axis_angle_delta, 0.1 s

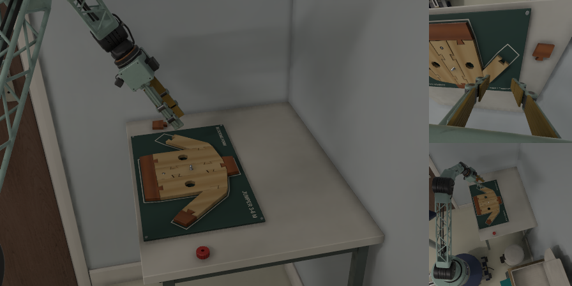R 500 803 99, 52 -12 -85, 17 98 -4, 66. Base. Camera 359 -657 903, 15 83 -53, 98 -20 -3

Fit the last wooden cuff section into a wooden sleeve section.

position: -0.9 1.8 0.3; rotation: 0.06 0.14 0.99 16.7
base: 0.0 0.0 0.0
